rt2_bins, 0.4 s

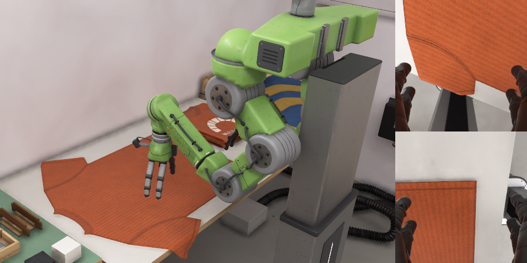R 321 -286 886, 0 0 -100, -100 0 0, 126, tips 18 -74 147, 18 74 147, -18 74 147, -18 -74 147. L 338 177 954, 0 0 -100, 42 -91 0, 126, tips 18 74 147, 18 -74 147, -18 -74 147, -18 74 147. Base. Camera -530 1148 1776, 54 -72 -44, -78 -63 6

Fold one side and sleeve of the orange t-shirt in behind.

0 128 128 128 128 128 128 0 128 128 128 128 128 128 128 128 128 128 128 128 106 145 98 128 129 228 0 128 128 128 128 128 128 128 128 128 128 128 128 128 128 128
